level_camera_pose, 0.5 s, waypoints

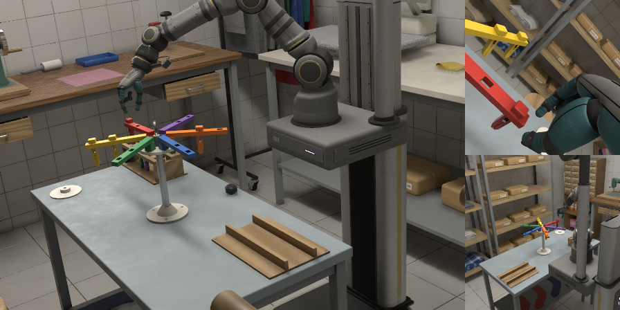R -343 504 1801, -2 100 -7, -83 -5 -55, 13, tips 12 23 105, 13 59 106, 5 37 56. Base. Camera 775, -3 35 94, 100 9 0
R414626700498600493417495445013t500500500i500500500m500500500 B500500500

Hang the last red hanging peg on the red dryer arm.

R423656743500600499417499444015t500498500i499500500m500500506
